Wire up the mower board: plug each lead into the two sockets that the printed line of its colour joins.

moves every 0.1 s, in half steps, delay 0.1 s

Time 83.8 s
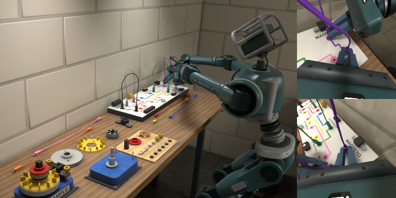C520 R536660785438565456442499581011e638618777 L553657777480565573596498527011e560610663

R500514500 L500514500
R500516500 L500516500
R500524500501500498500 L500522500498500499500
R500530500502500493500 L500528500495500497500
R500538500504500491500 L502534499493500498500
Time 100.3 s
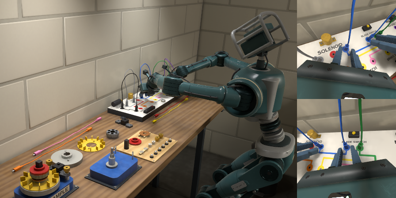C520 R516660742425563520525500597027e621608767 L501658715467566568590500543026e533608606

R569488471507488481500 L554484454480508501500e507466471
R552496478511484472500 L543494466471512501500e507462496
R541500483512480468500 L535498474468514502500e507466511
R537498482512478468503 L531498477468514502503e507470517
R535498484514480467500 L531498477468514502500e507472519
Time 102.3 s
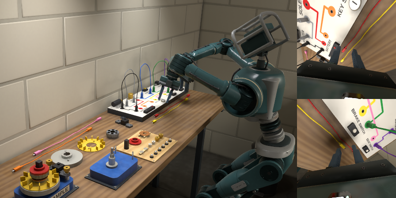C520 R563655740505594532439477576035e623589762 L528654680472594483594524477036e540586617

R530502550515480469500 L488504464468514504500
R527502549515480469500 L489506466468514502500
R525506547513480470500 L488508470468512502500
R522510542513482470500 L486512473470512504500
R515514533512484474500 L488514478474512503500
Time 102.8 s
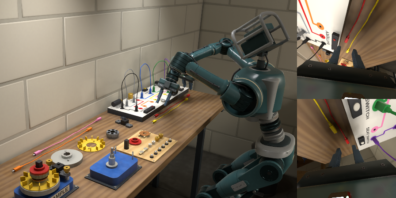C520 R570656753522587545423488562035e622589762 L525655671466586462590518460036e542585622

R511516524509486479500 L491516484478510502500
R509518516507492486500 L495518489486506502500
R505518511504494493500 L498518494492504502500
R502512506 L499514496496502501500
R501506502 L498508499
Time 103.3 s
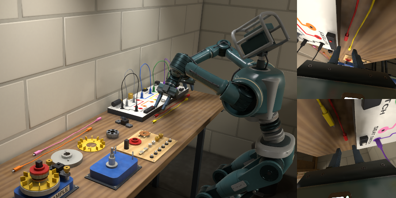C520 R574660760532577555414500551035e619592761 L523660666460576449585511449036e542588626

hold
R500502500
hold
hold
R500500500500500500486 L500500500500500500485
hold
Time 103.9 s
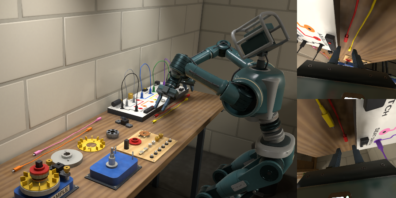C520 R574661760532577555414500551035e619592761 L522661666460576449585510449036e542588627

hold
hold
hold
R498506501 L497508503500498500500
R499516502e495500495 L491518505500496500500
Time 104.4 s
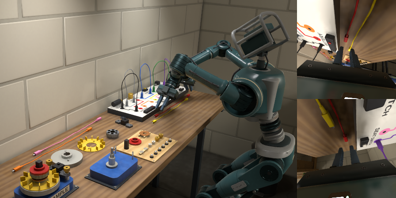C520 R574661760532577555414500551021e619592761 L522661666460576449585510449021e542588627

R499524504e493504496 L489528505500496500500
R499528504e492514500 L493532504
R499530502 L495532503500498500500
R500526500 L498530501
R500520500 L498524501
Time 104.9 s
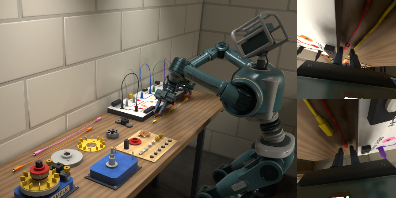C520 R574668761532577555414500551021e618595761 L520669667462576447587510451021e541593630

R500516500 L500518500
L500512500502500499500
hold
hold
R498500501499500498479 L500514500502500499479
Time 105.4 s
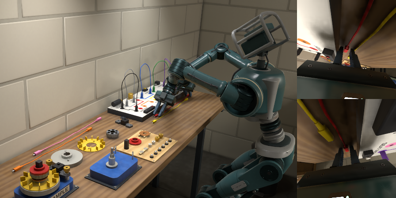C520 R574671761532577555414500551021e617596761 L520670667461575447587510451021e540595630

hold
L497512503
R498502501
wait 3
R498502501500500500500
hold
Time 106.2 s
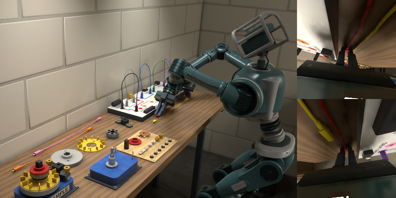C520 R574670761533577555414500551011e617597761 L521670667462575446587510452011e540595630

hold
hold
hold
R496504501
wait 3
R498484499 L497492503504502501500e505482495
R497464497497500505500 L499472502508502500500
R498454494490500517500 L502458501520500499500
R500460492484502527500 L504458499531498498500
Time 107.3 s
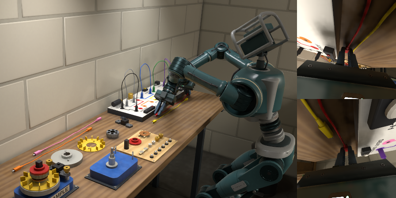C520 R573668761532577555414500551011e618595761 L520669667461576448587511451011e541592629

R495468491482504532500 L499468498537496498500
R494476491482504532500 L498476499537496500500
R493478489482506534500e552490525 L498480499538496502500
R490480486482506534500 L497480497535494501500
R487480483482508534500 L495482497535492499500
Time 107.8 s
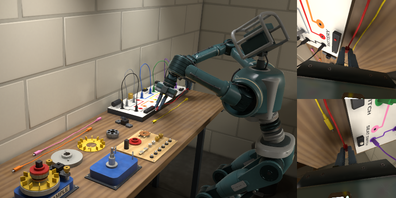C520 R572658758508591541418483555011e633590769 L521659667462589475588526460011e539586610

R486484479484508531500 L493484498537492500500
R483484476482510532500 L493484496537492500500
R480484472482512532500 L492484494535490499500
R478486471481512530500 L492486492535488499500e509512433
R476488465481512528500 L489488490535488499500e511514433
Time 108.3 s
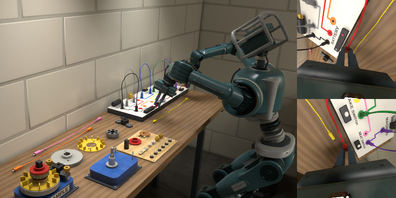C520 R568654752482595526431469565011e643592774 L519655666463593504590537478011e539588591

R473488462481514528500 L489490489534488497500
R470488458479516530500 L487490489534486495500
R468490457479516528500e502504501 L487490489534486495500
R465490455480516526500 L487490489534486495500
R461490448478516527500 L487492489534484495500
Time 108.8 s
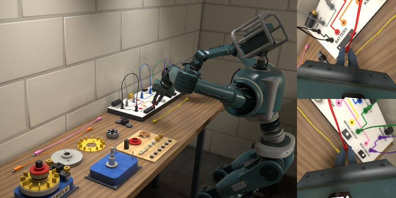C520 R560650742459590512450466580011e646594775 L516651663464589529593537502011e543594573

R457492447478518525500 L487492491533482493500
R453494446477518523500 L493492496531482492500
R446494444477520523500 L494494500531482492500
R439496442475520523500e450508482 L497494505531482492500
R435496441475520523500e444510478 L500492508530482490500
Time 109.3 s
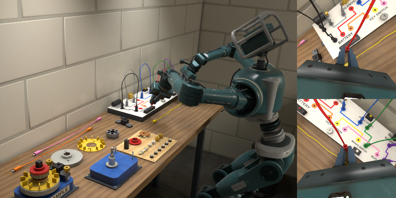C520 R549648729442581504469474591011e638596773 L513649662463580547593528525011e547602561

R436498445475520521500e444516476 L501492512530482490500
R434498447474522519500 L500494515530480488500
R426498447476524517500 L496494518528478488500
R419498451479526514500 L493494520522476490500
R410500464488532509500 L485494523513472494500e484488525
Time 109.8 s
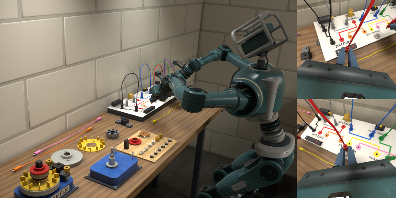C520 R531648714427569500492492599011e621601766 L513647664460568562588508547011e549606557

R403502476495536505500 L478496527506468498500e474480542
R400510491498532501500 L467504532502470501500e469484554
R400520504500524500500 L458514536502476499500
R419530515500514500500e458526443 L453526533500486500500
R444534521e477522467 L455534526
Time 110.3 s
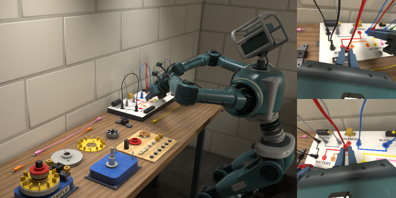C520 R503650707426565517523500597011e601606745 L506648673446564555571500570011e542603569

R466532519 L469532517
R481524513 L482524509
R492514508 L491514505
R497506505 L496506501
hold
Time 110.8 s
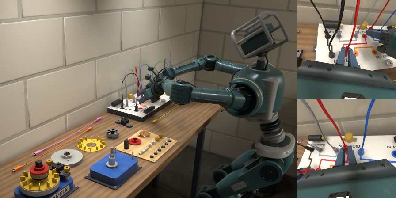C520 R494657710426565519525500597011e597611740 L498655677445564553570500572011e539606575

L500500500
hold
hold
hold
hold
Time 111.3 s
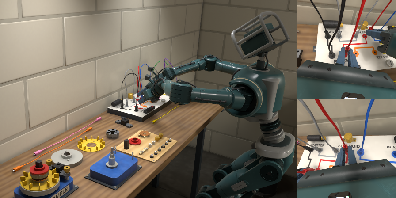C520 R494657711426565519525500597011e597611740 L498655677445564553570500572011e539606575

R502498499
hold
hold
hold
R502506499503500503500 L503508497499500498500
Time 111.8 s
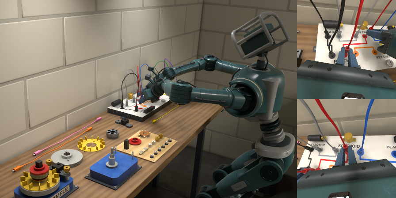C520 R494657711426565519525500597011e597611740 L498655677445564553570500572011e539606575

R502510499503500505500 L504514493
R502512499 L503516495499500498500
R500512500501500502500 L501514498
R500512500 L500514500
R500514500 L500516500
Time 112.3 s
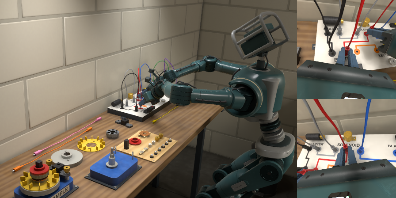C520 R494659710424562520525499597011e597612741 L498658676446565553570500572011e539607575

R500516500 L500518500499500498500
R500522500499500498500 L500522500
R500528500498500494500 L500530500497500495500
R500536500499500490500 L500538500494500493500
R500536500 L500540500
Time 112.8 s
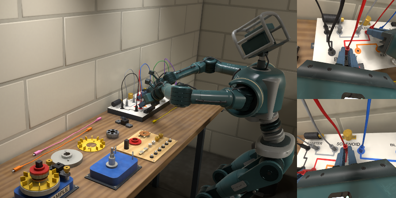C520 R494662710424562520524499597011e597614741 L499660676446565553570500572011e539609575

hold
hold
hold
hold
R502516501499500496500 L500516500497500495500e499494504
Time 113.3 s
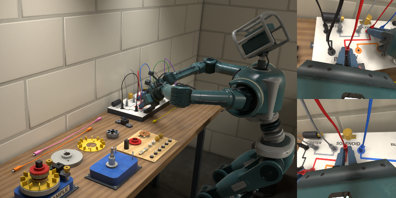C520 R494663710424562520524499597011e597615740 L498661676446565553570500572011e538609575

R502504501499500498500 L500506500499500498500e501492502
R502500501500502500500 L500500500
R502496501 L500498500
L500496500500500500500
hold
